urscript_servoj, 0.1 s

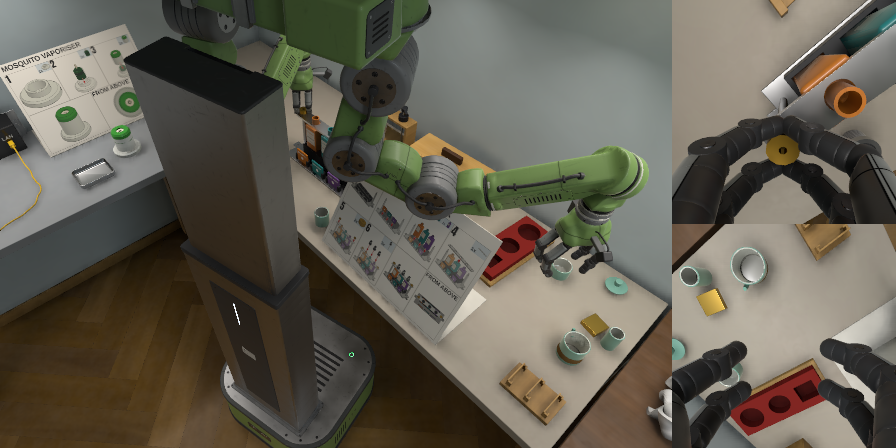R joints 69 -13 66 63 113 156 -86, 228 -578 236, 0 0 -100, -65 76 0, 56, tips 18 -36 146, 18 36 147, -18 36 147, -18 -36 146. L joints 11 1 15 99 114 155 137, 451 269 152, 0 0 -100, -83 -56 0, 0, tips 19 5 145, 18 -6 146, -18 -6 146, -18 4 146. Torso joints 839. Base. Camera -528 -538 1039, 54 38 -75, 57 -82 -1
servoj([1.2070, -0.2324, 1.1551, 1.0960, 1.9800, 2.7197, -1.5086]) # right
rq_move(142) # right
set_thumb([0.018, -0.036, 0.146]) # right
set_index([0.018, 0.036, 0.147]) # right
set_middle([-0.018, 0.036, 0.147]) # right
set_ring([-0.018, -0.036, 0.146]) # right
servoj([0.1910, 0.0172, 0.2664, 1.7305, 1.9864, 2.7053, 2.3933]) # left
rq_move(255) # left
set_thumb([0.019, 0.005, 0.145]) # left
set_index([0.018, -0.006, 0.146]) # left
set_middle([-0.018, -0.006, 0.146]) # left
set_ring([-0.018, 0.004, 0.146]) # left
set_torso([0.839])
set_base([0.000, 0.000, 0.0000])

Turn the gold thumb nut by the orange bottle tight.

servoj([1.2082, -0.2324, 1.1546, 1.0964, 1.9809, 2.7192, -1.5092]) # right
rq_move(140) # right
set_ring([-0.018, -0.037, 0.146]) # right
servoj([0.1900, -0.0278, 0.3473, 1.6858, 2.0082, 2.6784, 1.9510]) # left
set_thumb([0.019, -0.004, 0.140]) # left
set_index([0.018, 0.012, 0.136]) # left
set_middle([-0.018, 0.011, 0.136]) # left
set_ring([-0.018, -0.013, 0.136]) # left
